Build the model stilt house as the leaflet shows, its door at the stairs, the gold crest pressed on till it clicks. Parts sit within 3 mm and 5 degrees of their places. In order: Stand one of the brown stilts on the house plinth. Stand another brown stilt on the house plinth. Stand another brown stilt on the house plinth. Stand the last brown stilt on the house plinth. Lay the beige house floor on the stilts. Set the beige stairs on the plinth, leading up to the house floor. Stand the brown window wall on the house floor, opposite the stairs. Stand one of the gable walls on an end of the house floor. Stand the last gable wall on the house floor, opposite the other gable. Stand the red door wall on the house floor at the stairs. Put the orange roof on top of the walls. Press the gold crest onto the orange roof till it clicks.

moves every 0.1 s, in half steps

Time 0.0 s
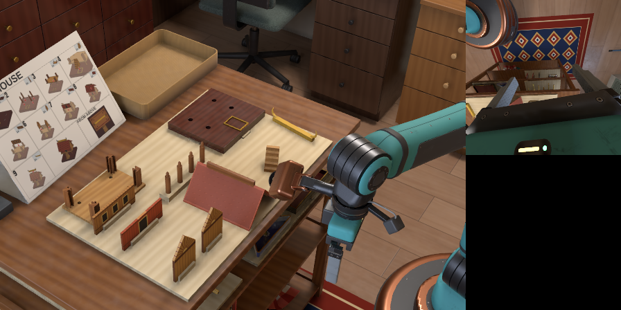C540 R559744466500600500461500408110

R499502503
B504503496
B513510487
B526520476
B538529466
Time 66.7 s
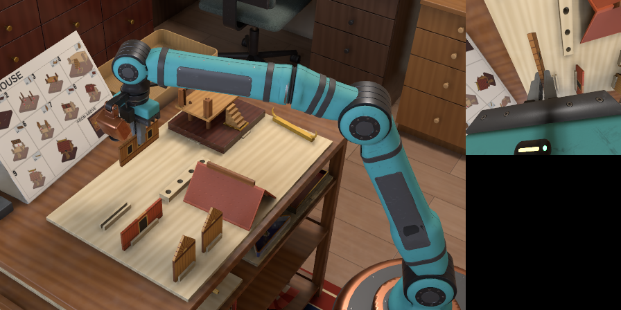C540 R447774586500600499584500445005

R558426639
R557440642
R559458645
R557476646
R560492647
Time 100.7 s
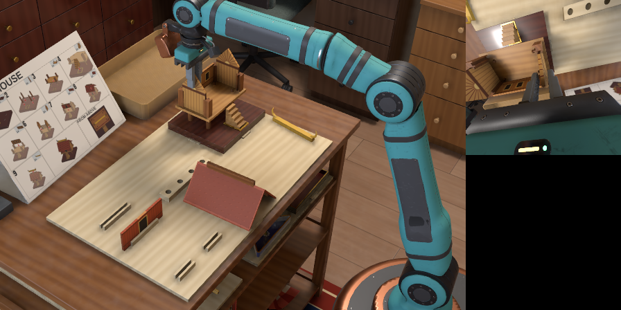C540 R479767642500600500445500417018

R498502501
R498488501
R498468501
R497440499
R494420492500496500500
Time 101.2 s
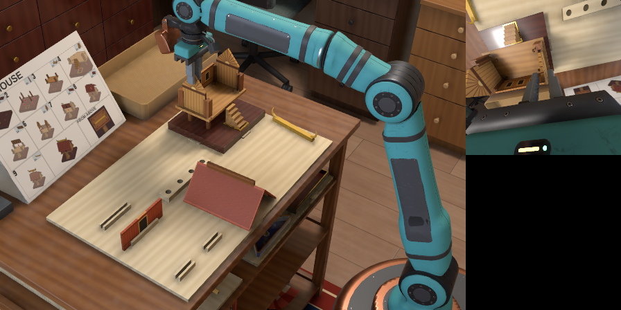C540 R479764641500600500445500417018

R490418471500484500500
R484430443500470500500
R476454406500454500500
R470474377500442500504
R466490359499432498500
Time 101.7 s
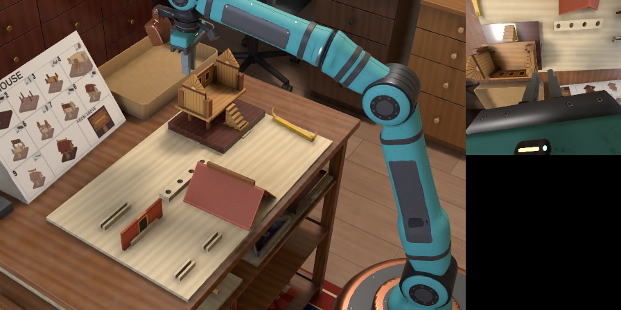C540 R476749631500600501461501408018

R464500353497428499500
R462512351498426499500
R463522350498426500500
R463544352498428500500
R465564356498430500500
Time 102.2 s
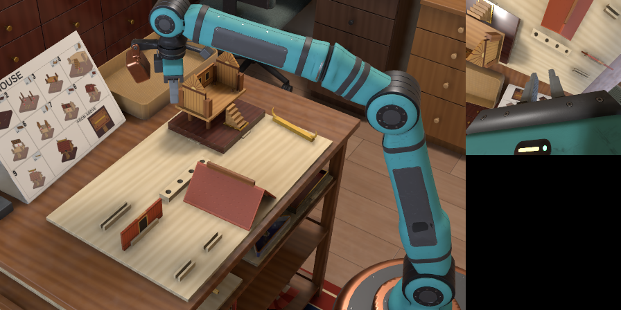C540 R468751597500600501516501401022

R464584362498432500500
R466594364498434501500
R467600368497434501500
R467602368497436501500
R467606374499438502500
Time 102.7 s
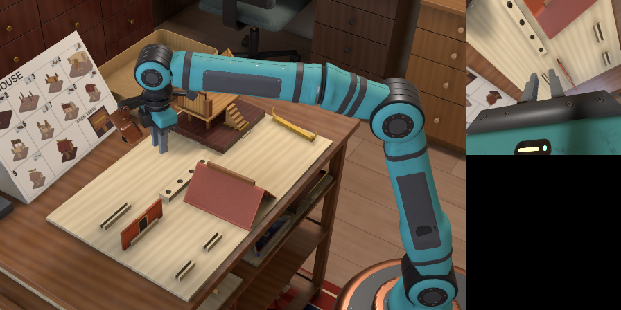C540 R461769568500600500560500420022

R471608383499444502500
R477604406500454500500
R483594429499464499500
R488572460497478500500
R495552479497488500500
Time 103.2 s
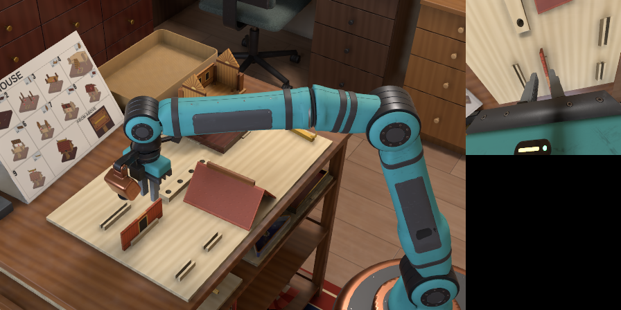C540 R457789549500600501583500444022

R498530497
R500520500
hold
hold
hold
hold
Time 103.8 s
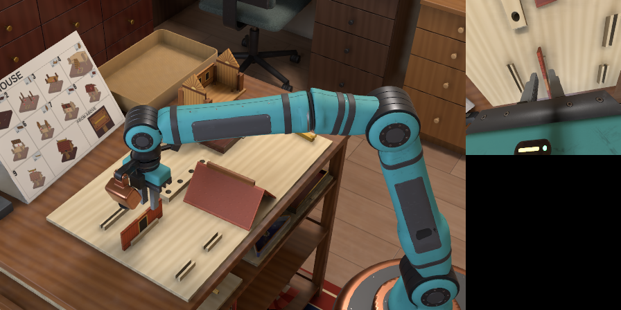C540 R457793548500600500584500445022

hold
hold
R499500506
hold
hold
R499502503
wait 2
R500518500
R500532500
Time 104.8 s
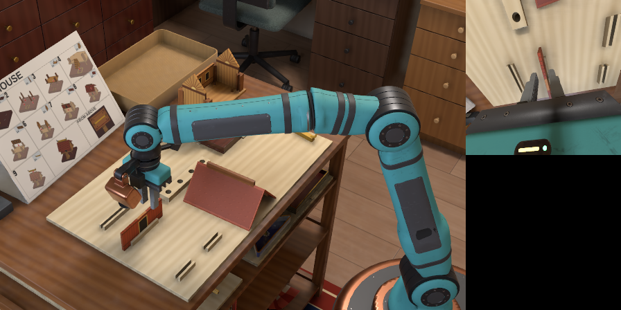C540 R457793548500600500584500445022

R500544500
R501544502
R499536503
R499528503
R499520503
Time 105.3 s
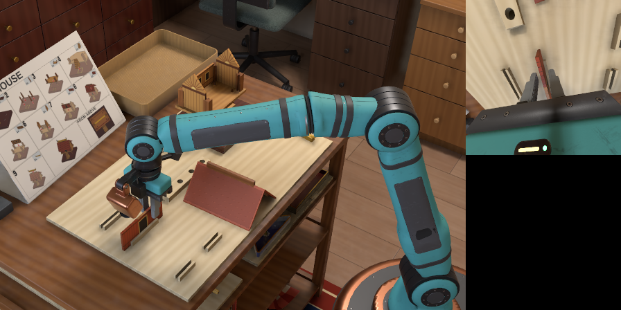C540 R457800548500600500584500445022

hold
R499508503499500503500
hold
R499504503500500500478
hold
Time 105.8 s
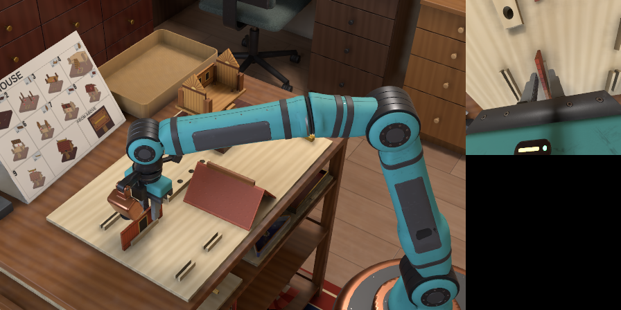C540 R457802548499600500584501445022

hold
hold
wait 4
R499486503
R502466506
R508442523
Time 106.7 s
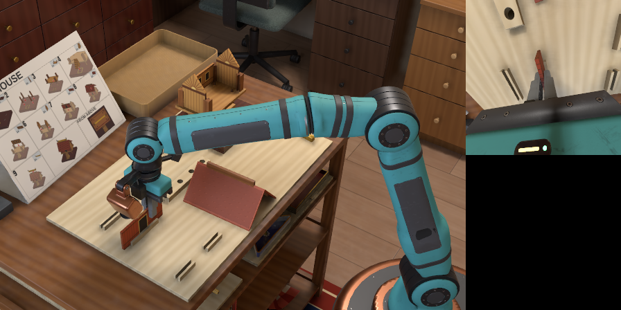C540 R457800548500600500584500445005

R519426547
R534418581
R545416609
R553418628
R557418637
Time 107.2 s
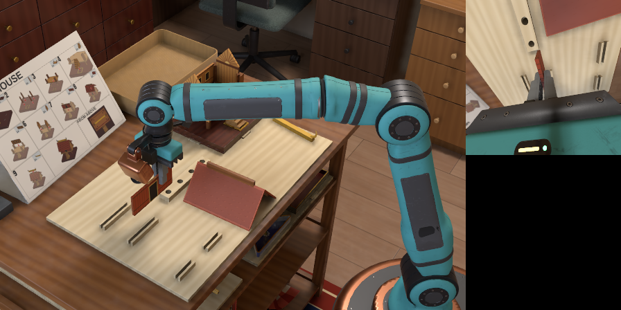C540 R464783564500600500584500445005

R558420639
R559418641
R559420641
R559420641
R560422642
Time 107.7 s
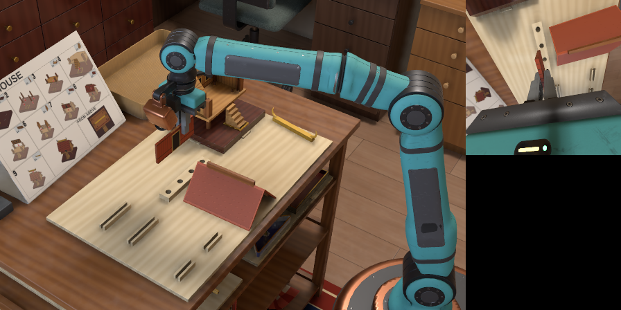C540 R476766592500600499584500445005

R558426644
R560442647
R561460649
R563480650
R563492650
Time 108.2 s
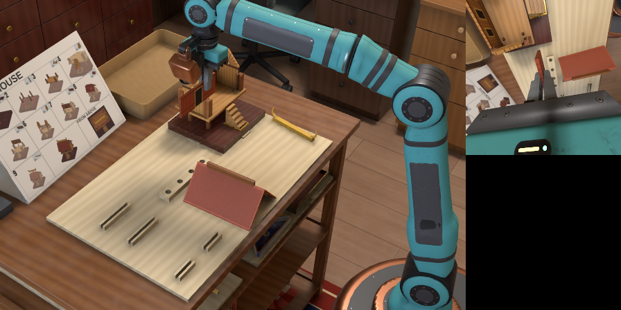C540 R489754622500600499584500445005

R561500649
R560504647
R556512636
R547522620
R534542592
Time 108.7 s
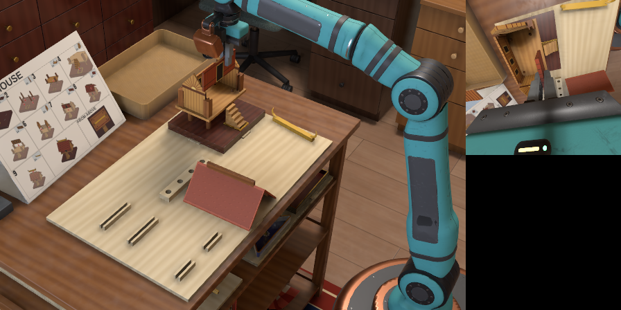C540 R501754650500600499584500445005

R523558564
R512560537
R504550517
R500534507
R498522501
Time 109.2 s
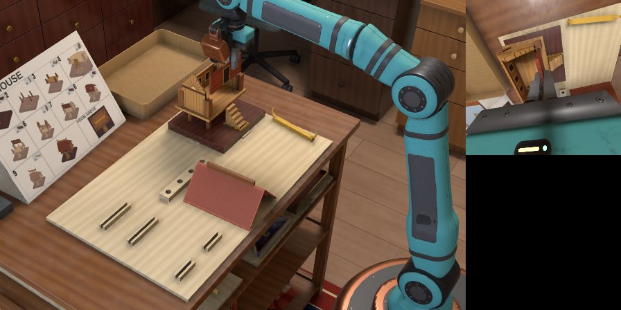C540 R505763659500600500584500445005

R498512501
R498508501
hold
hold
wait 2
R497504499
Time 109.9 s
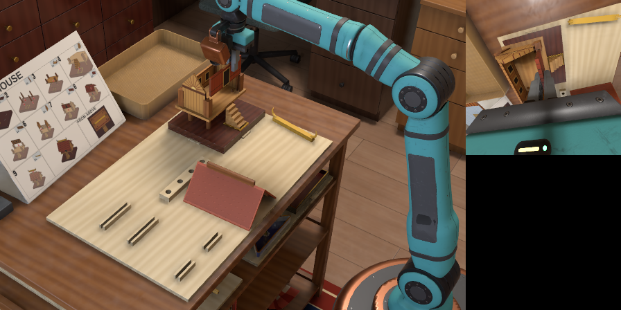C540 R505765659500600500584500445005

R496504498
hold
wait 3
R498506504
R498510504502500499500
R498514504
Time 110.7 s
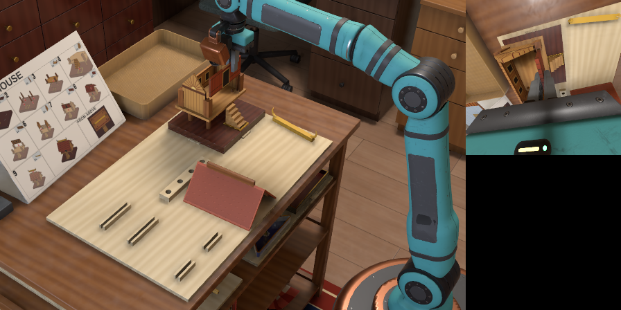C540 R504766659500600500584500445005

R498516504
R499516503
R498518501
R498518501
R498518501
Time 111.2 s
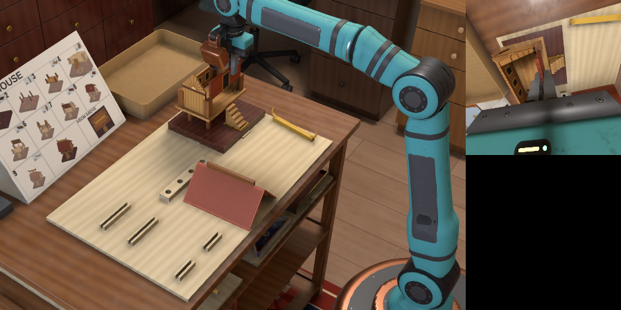C540 R504768659500600501584500445005

R498518501
R498518501
R498518501
R498518501
R498518501
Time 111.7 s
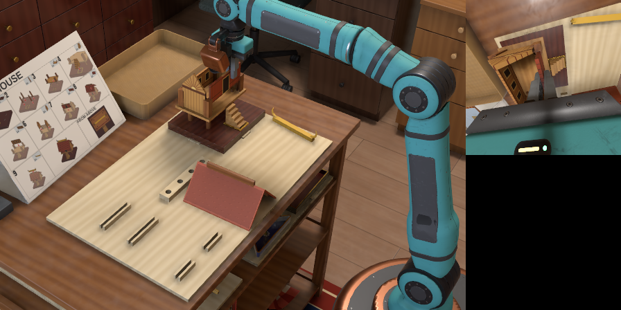C540 R504772659500600501584500445005

R498518501
R498518501
R498518501
R498518501
R498518501
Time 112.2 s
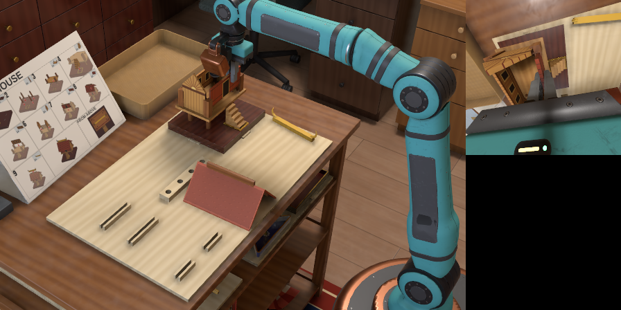C540 R504775659500600501584500445005

R498518501
R498518501
R498518501
R498518501
R498518501
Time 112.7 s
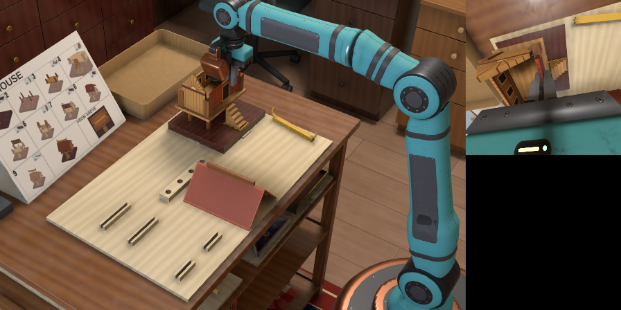C540 R504778659500600501584500445005

R498518501
R498518501
R498516501
R498512501
hold
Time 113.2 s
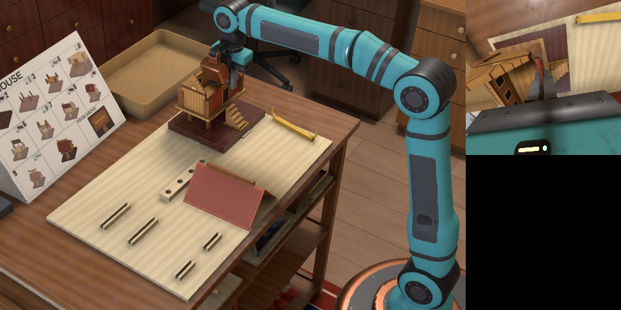C540 R504781659500600501584500445005

R498506501
hold
hold
R498504501500500500513
hold
hold
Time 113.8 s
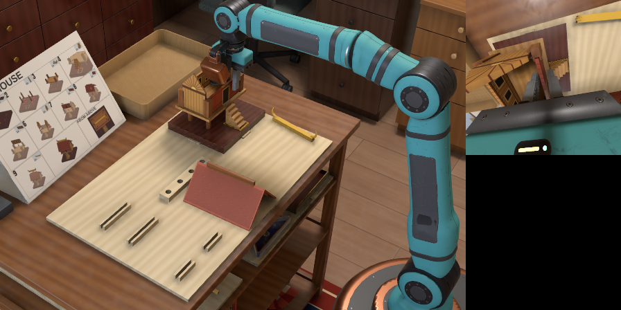C540 R504781659500600500584500445018

R498504501
R498494501
R498478501
R498454497502502499500
R498428489502506499500
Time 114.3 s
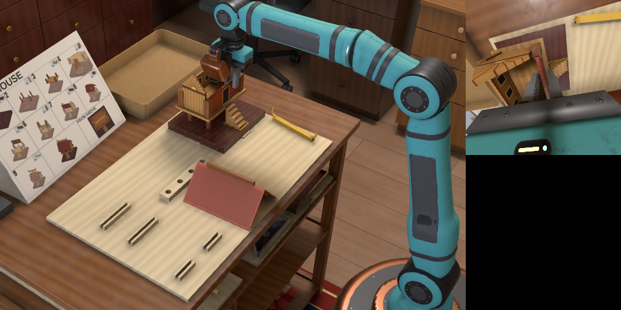C540 R505778659500600500584500445018

R497418471500516500500
R499426441500530500500
R499448408500546500500
R500470379500560500500
R501488365500570500506
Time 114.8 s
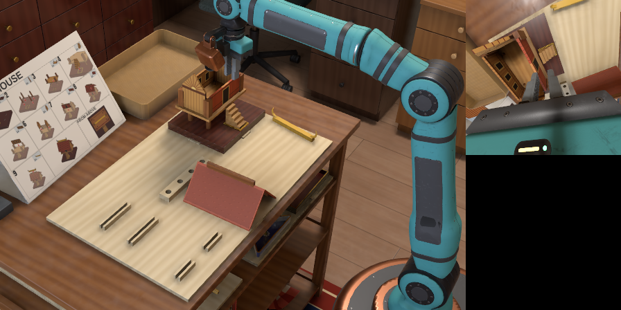C540 R504764646500600501569501427018

R500498357499574501500
R501502354499574502500
R502502354499574502500
R502502355500574500500
R502504355498576499500
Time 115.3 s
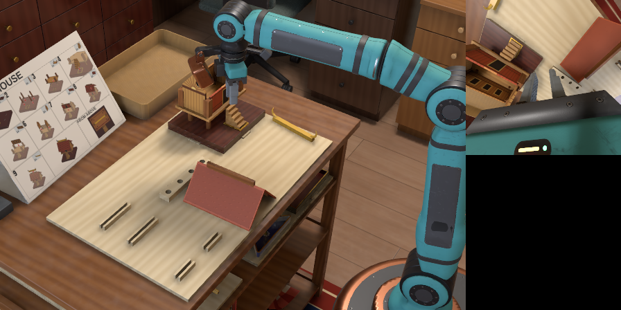C540 R505763615500600502522501403024

R501508354498576500500
R501516355498576502500
R501534360498572502500
R501558369498568500500
R499580388498558500500
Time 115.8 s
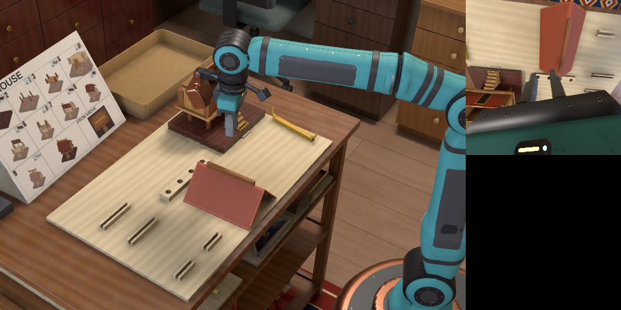C540 R506766588500600501475501403024

R500588412498546501500
R500580442498530501500
R500564469498518501500
R500544487
R498526497
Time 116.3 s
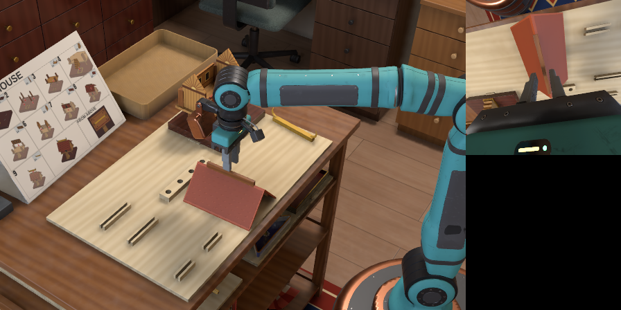C540 R506782573500600501449501414024

R498514501
hold
R499504503
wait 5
R499502503
hold
hold
R499516503
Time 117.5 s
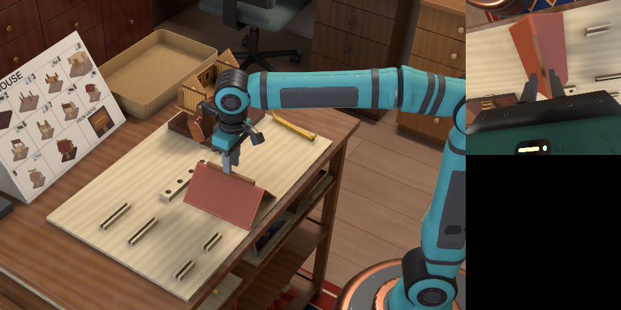C540 R506783573500600500449500414024

R499530503
R499536503
R499532503
R499524503
R498516501
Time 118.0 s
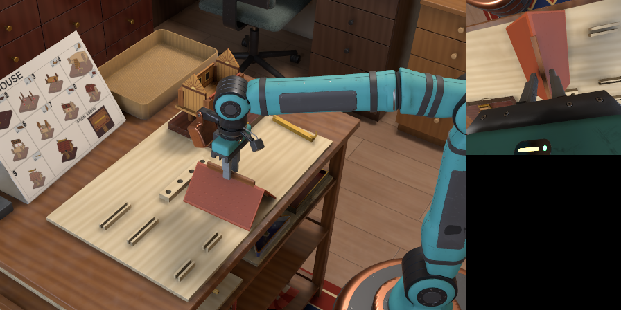C540 R506788573500600500449500414024

hold
hold
R499504503500500500476
hold
hold
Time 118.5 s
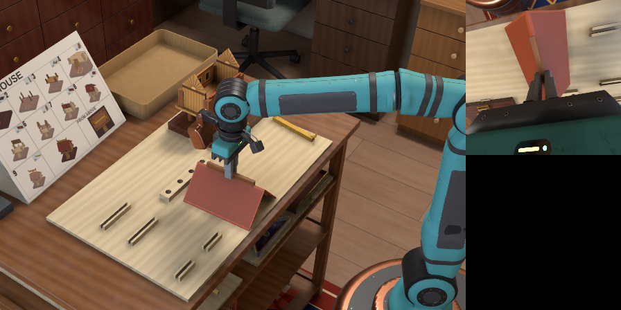C540 R506789573500600500449500414008

hold
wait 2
R499486503
R499464503
R497428511500496500500
R494400522500490500500
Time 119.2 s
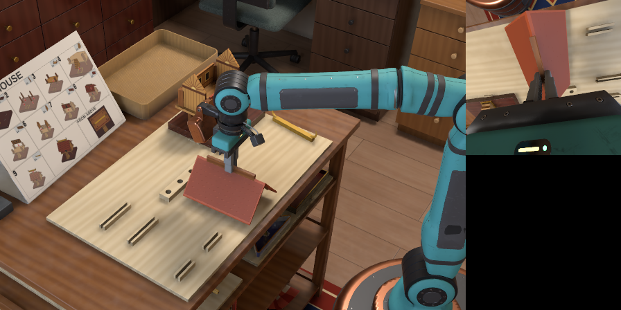C540 R506782573500600500450500413008

R490382550499476498500
R486376577499462498500
R480378605499448498500
R477382620500440500500
R476386628500436500500
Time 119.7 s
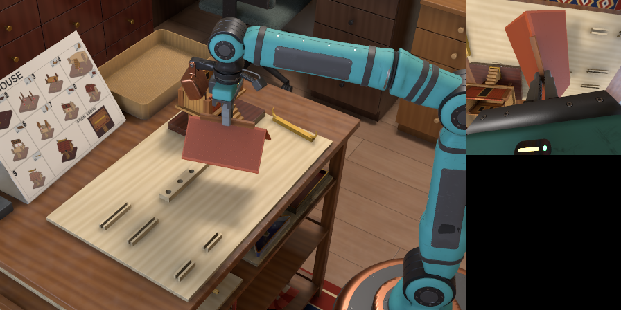C540 R502756591500600500479500402008

R476388630500436500500
R477390633500434500500
R475394636500434500500
R474404639500430500500
R472418644500428500500
